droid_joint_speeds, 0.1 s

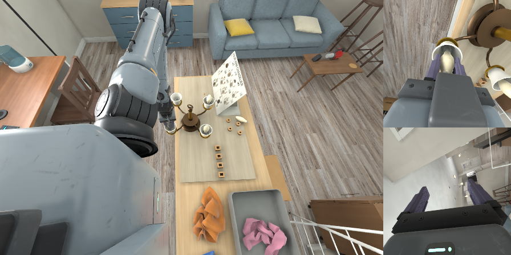R joints -20 138 -18 126 57 -50 26, 579 -395 1560, 98 -5 18, 18 24 -95, 94. L joints -50 104 -44 117 6 -18 -167, 63 502 992, 0 0 -100, 100 10 0, 34. Torso joints 690. Base. Head 85 63. Camera 165 62 1802, 4 44 -89, 100 -9 0

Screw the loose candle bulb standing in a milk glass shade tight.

[0.00, 0.00, 0.00, 0.00, 0.00, 0.00, 0.00, 0.00, 0.01, 0.04, -0.05, 0.01, 0.07, -0.01, 0.03, 0.51, 0.000, 0.000, 0.000, 0.00, 0.00, 0.00]
